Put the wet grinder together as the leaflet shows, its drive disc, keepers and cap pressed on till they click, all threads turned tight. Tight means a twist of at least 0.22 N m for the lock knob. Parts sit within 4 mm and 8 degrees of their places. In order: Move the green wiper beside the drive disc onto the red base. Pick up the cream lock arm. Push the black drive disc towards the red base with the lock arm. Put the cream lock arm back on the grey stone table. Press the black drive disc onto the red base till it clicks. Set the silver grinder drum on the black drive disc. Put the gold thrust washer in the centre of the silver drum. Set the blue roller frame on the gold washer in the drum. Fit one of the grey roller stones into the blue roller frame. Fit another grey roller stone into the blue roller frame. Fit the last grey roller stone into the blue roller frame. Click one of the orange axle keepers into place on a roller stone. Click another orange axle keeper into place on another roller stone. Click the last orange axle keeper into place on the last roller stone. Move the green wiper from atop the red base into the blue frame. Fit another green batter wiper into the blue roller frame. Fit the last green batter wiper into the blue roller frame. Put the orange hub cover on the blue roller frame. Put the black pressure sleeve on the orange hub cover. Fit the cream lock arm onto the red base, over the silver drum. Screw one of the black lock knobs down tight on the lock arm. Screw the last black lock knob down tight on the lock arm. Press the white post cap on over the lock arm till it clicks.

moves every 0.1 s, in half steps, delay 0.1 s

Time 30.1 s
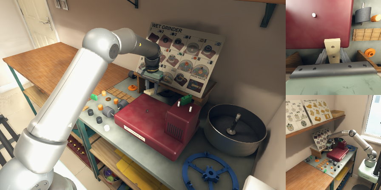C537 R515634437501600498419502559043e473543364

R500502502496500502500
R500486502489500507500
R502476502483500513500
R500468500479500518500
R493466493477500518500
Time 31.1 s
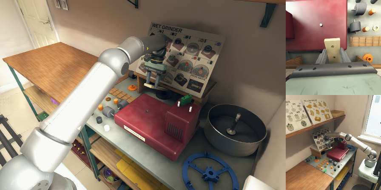C537 R513624435482595473419501558044e478560373

R482490475491500507500
R489492483
R493498493496500502500
hold
hold
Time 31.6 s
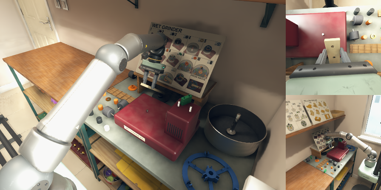C537 R509621430478592467419501558043e477556371

R501502508498502502500
R503506516
R505512518498504500500
R503510510
R496504498
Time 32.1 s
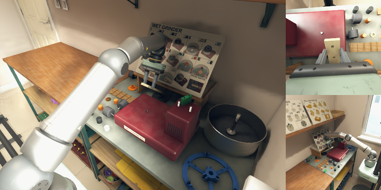C537 R510623432477591467420502560043e478561374

R489500489496500502500
R486494481496500502500
R482492477496500504500
R480488476494500504500
R482490477494500504500
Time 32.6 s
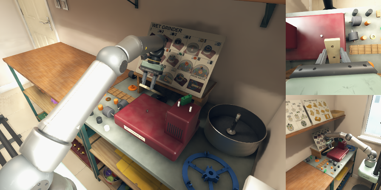C537 R507622429475590464420502560043e477557372

R484492481496500502500
R491494487498500502500
R495496492
R498498498498500500500
R500498500
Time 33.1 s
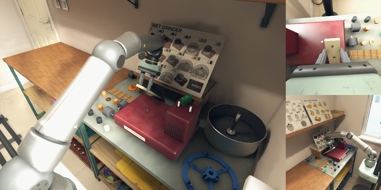C537 R503621425473588462420501560043e476552370

hold
hold
hold
R493488491
R484474481
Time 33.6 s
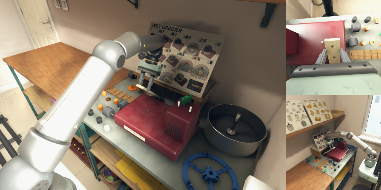C537 R503621425473588461420502560043e476552370

R478458472
R477454470
R475452468
R477454464502498500500
R494472454512486499500
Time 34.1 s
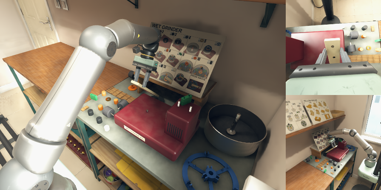C537 R497609416473588461420502560043e471540363

R511490443524474496500e483428421
R522498428534464493500
R525500418539456491500
R527500412541454491500
R527502413541454491500
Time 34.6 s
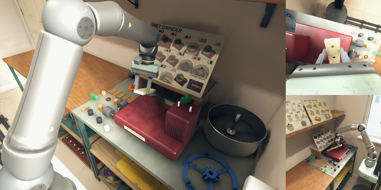C537 R501607397487597482405493531043e465520340

R527504417541454491500
R524504422542454493500
R522506426542454493500
R520508430539452491500
R516514426528452494500
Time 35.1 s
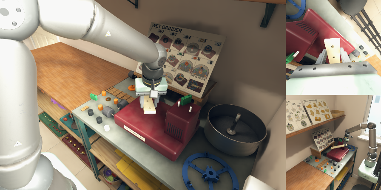C537 R508609375495598518401498484043e452508315

R515522418514452497500
R517536414506448500500
R515548412502442502500
R514562421500438502500
R509574435500442500500
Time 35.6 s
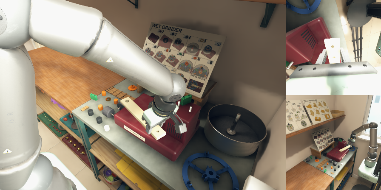C537 R512619352484596523422502438043e454508308

R504590455500466500500
R504604470
R503606484
R500600494
R498582500
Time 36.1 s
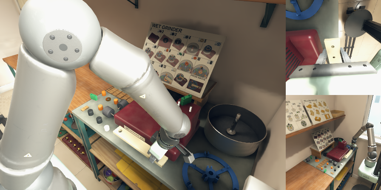C537 R514646343479596519437502423043e475516309

R500564502
R500544502
R500528502
R500512502
hold
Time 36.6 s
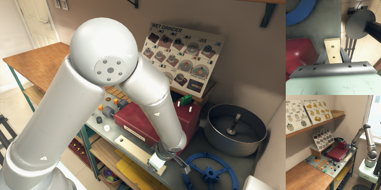C537 R513660343479596519437502423043e487524310

hold
hold
R500500500502500500511
hold
hold
hold
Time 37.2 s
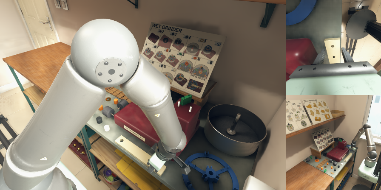C537 R514660343480596520437503423054e488525310

R500490498
R498474496
R494456497
R488440497498504500500
R472428504498512500500
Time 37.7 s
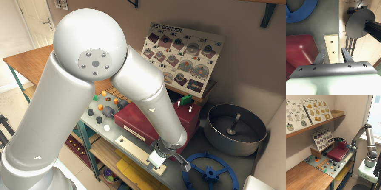C537 R513653343480596520436503423054e483521309

R451424514498526500500
R440428529498536500497
R442434547496538502500
R456448572496542502500
R472462597496548502500
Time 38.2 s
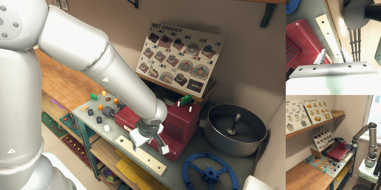C537 R499633351486597522417501445051e458509309

R485478614496552502497
R498490621496550500500
R508498624498546500500
R514502623498544500500
R522506621496544500500
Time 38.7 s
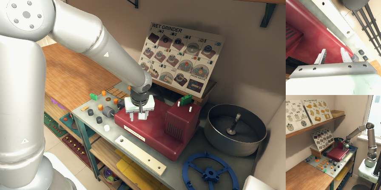C537 R498629383496597523401499488048e455510318

R526506620496544500500
R534508620498544500496
R540510617498546500500
R543512613496548500500
R547512613496548498500
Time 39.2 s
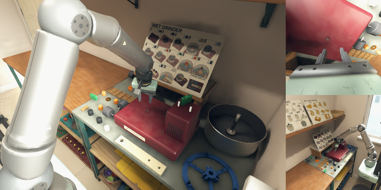C537 R506631416504598518405498530044e462520341

R547512605498542498500
R544512593498536500500
R536508571498530500497
R524506548500520498500
R514504525502510498497
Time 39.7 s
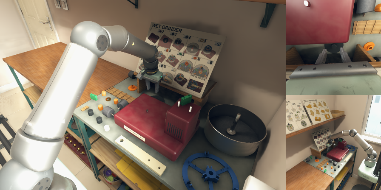C537 R517634441510599513421500561041e466538364

R505502510500504500500
R502500502
hold
hold
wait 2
R506508505
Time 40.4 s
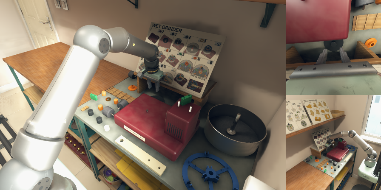C537 R518635443510599512422500563041e466541367

R511520511502500500500
R509530511504500498500
R504534506509500493500
R502536502515500487500
R502534502519500484500
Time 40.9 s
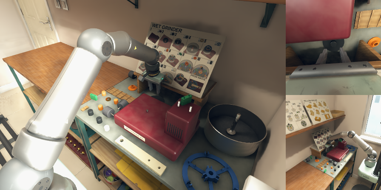C537 R520641445513598516423500563041e467543368

R500534502521500484500
R502534504521500482500
R504534506517500485500
R507534509513500489500
R509536509507500493500
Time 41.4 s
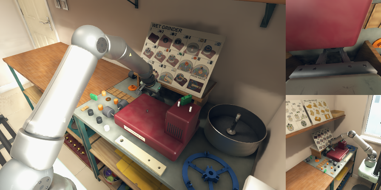C537 R520650446527591533422500563041e464541368

R507532509
R507526507498500502500
R504518504494500504500
R502510502
R500504500498500502500
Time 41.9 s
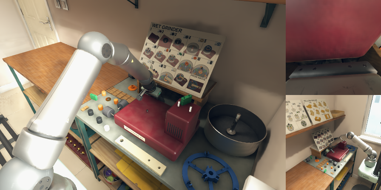C537 R522658448528590534423500563041e466547372

hold
R500500500500500500460
hold
hold
hold
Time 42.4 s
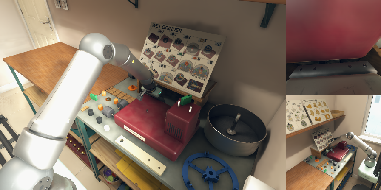C537 R522659448527590533423500563031e467547372

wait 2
R502496504508500495500
R505492508513500489500
R509486511517500485500
R513482517521500482500
R513474517524500480500
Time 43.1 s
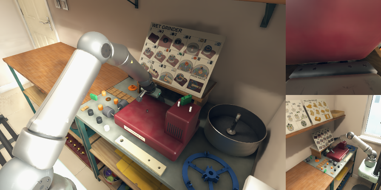C537 R522658449531587538423500563031e465546372

R509470513521500482500
R507458509521500484500
R500458500517500487500
R500456496515500487500
R498454496513500489500
